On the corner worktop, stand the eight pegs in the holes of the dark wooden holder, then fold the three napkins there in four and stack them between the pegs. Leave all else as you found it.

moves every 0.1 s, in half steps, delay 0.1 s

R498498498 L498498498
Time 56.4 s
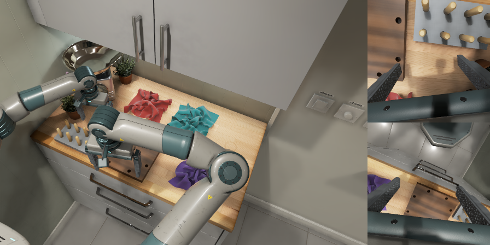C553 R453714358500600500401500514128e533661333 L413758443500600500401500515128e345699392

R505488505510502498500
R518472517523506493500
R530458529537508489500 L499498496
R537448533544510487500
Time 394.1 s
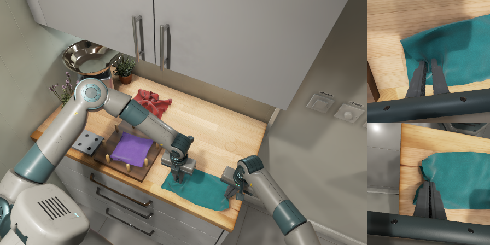C553 R557771364491599505409489541002e592697281 L507775380504600498593495463014e430672403

L481498506498500492500
L479496506499500496514
L477496509
L479498508
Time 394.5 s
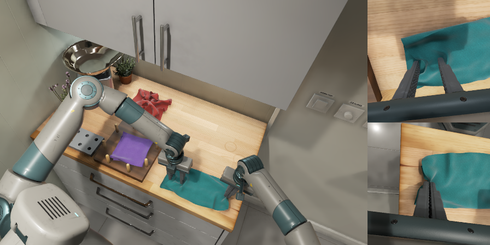C553 R557771364491599505409489541002e592697281 L504775381508600497593492463042e426672406

R498498500 L483498505
hold
hold
hold
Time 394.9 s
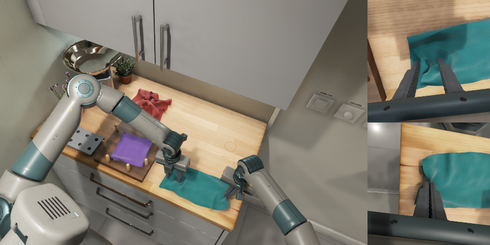C553 R557771364491599505409489541002e592697281 L502775382508600497593492463042e423671407

hold
L494498501500500500497
L491498504
L489498504501500504495
L488498502504500509500
L490500502507500517500
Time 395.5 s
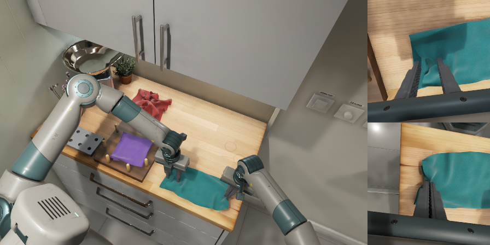C553 R557771364491599505409489541002e592697281 L501775382507600497593492463037e423671407

L492502500508500521500
L496504499507500517500
L498502498504500511495
hold
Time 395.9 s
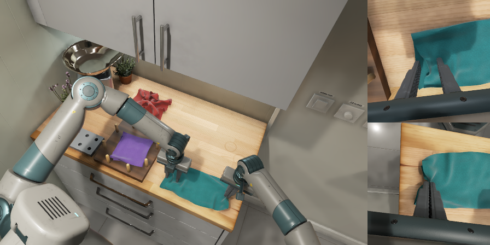C553 R558771364491599505409489541002e592697281 L501776383498600501593502463037e428671404

L500502498500500502495
hold
L502502498500500500494
L504502497
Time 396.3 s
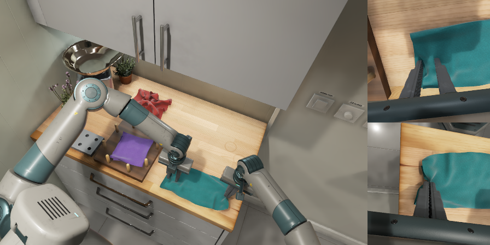C553 R557771364491599505409489541002e592697281 L501776383496600501593504463027e430671403

L503502495
L503502495
hold
hold
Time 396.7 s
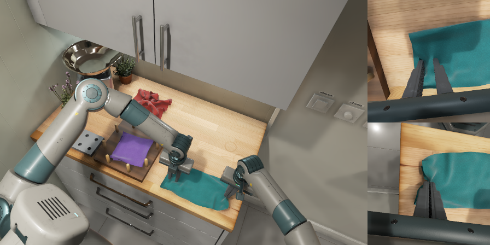C553 R557771364491599505409489541002e592697281 L502776382496600501593504463021e430671403

hold
L498502498
hold
L498500498499500494500
L498498498495500485500
L494496499492500479515
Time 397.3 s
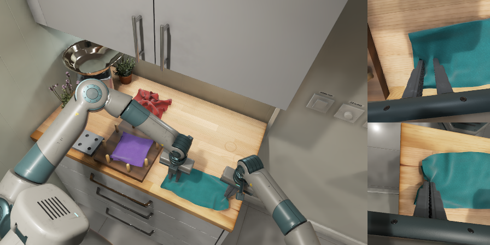C553 R557771364491599505409489541002e592697281 L502776382496600501593504463021e430671403

L488494502492500479500
L483492505495500485525
L479494506
L481496506
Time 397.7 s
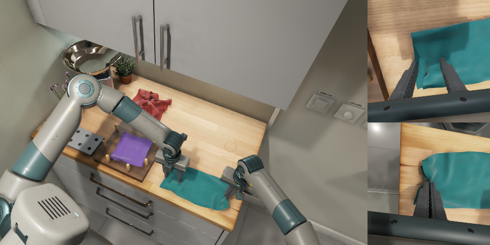C553 R557771364491599505409489541002e592697281 L501775383506600498593493463051e423671407

hold
hold
hold
hold
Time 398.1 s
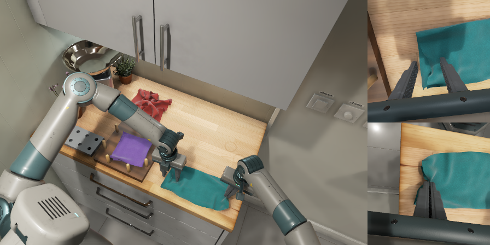C553 R557771364491599505409489541002e592697281 L499775384508600497593492463051e420671408

L496500499502500508500
L496502499505500513500
L498504498505500517500
L500504498507500515495
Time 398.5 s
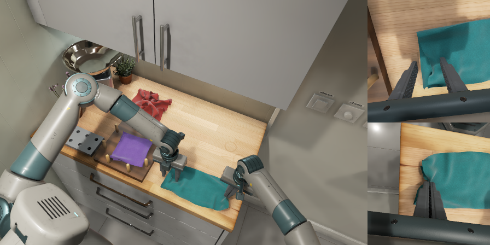C553 R557771364491599505409489541002e592697281 L498775384504600498593496463051e421671407

L500502498504500511500
L502500498503500506495
L502500498
L504500497500500502494
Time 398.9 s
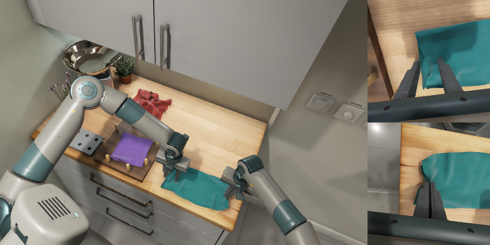C553 R557771364491599505409489541002e592697281 L499776383498600501593502463041e426671405

L506502497
L505502495500500502496
L505502495
L503502495502500500495
